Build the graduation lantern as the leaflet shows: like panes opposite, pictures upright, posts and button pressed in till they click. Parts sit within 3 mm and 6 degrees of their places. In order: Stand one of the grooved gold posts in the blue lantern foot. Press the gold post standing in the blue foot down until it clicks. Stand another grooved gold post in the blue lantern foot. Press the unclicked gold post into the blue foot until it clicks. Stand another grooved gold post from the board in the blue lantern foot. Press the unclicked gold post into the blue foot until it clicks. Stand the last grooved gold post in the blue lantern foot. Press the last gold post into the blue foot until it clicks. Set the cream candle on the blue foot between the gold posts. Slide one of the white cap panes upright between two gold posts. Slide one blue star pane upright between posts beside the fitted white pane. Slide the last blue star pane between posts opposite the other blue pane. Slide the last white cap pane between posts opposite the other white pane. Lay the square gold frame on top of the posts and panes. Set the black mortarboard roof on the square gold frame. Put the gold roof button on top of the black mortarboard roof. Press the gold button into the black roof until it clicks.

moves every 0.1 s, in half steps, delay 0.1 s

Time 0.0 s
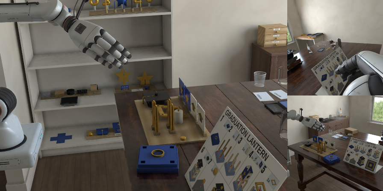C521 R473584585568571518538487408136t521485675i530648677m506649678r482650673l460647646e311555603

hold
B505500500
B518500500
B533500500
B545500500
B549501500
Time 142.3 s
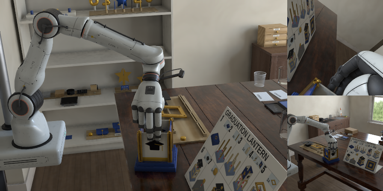C521 R504653555497600491491491401013t521549676i534584678m509584678r486557589l469557581e408557604

Rr500500503
R497496500r500500503l500499502
R497486500
R497470500t500496500i500504500m500504500r500500502
R498442501499498498500t500495500r500500501l501500501
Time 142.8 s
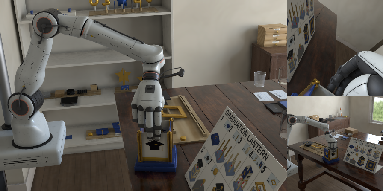C521 R504650555497600491491491401015t521549676i534584677m509585678r486557593l469555584e406557604

R499424508500494497500t500497500
R500434541503486497500t500494500i500506500m500505500
R499456575502476496500
R500486592502468493500
R500508592502466490500
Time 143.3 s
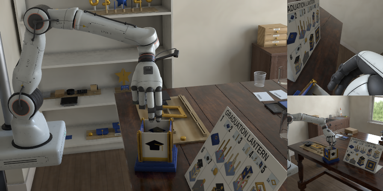C521 R505636569502600492508492401030t521541676i534592677m509592678r486557594l470556585e395553607

R499520585502466490500
R500522582504464492500
R502522576503464495500
R501520571505464496500
R501520571504462499500
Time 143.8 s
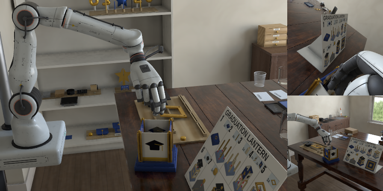C521 R506642591510599495540492409030t521541676i534592677m509592678r486557594l470556585e385550609

R501518568503462500500
R503520567503464500500
R501518566503464500500
R503518567503462500500
R503518564503464500500
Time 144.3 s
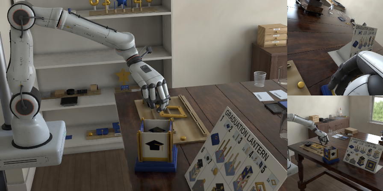C521 R507648611510600499569493428030t521541676i534592677m509592678r486557594l470556585e381550609

R503518564501464502500
R503518564501462502500
R504518566501462502500
R504518566503464503500
R504518569503464503500
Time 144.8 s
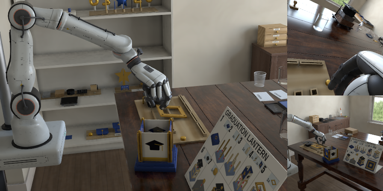C521 R508653629507600502590494457030t521541676i534592677m509592678r486557594l470556585e382550610

R505518570501464504500
R506520572501464507500
R506520575502464509500
R506522575500466510500
R507522579500466513500
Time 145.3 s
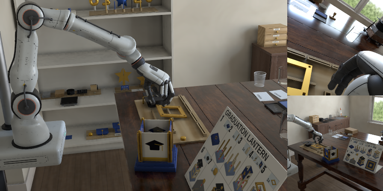C521 R510658650499600501599501489030t521541676i534592677m509592678r486557594l470556585e389551614

R508524583498468514500
R508524586500470513500
R505528576500476510500
R503532562501482507500
R502532534503490503500
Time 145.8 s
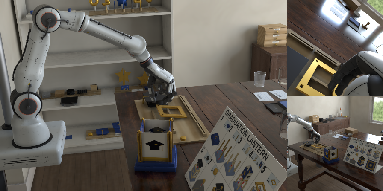C521 R511666671488599496598513514030t521541676i534592677m509592678r486557594l470556585e402556622

R500526510503496500500
R499514498
hold
hold
hold
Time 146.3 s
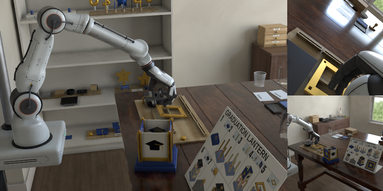C521 R512670673487599497598513516030t521541676i534592677m509592678r486557594l470556585e404557623

hold
R500508497
R500518497
R500530497
R500536497
R500532497
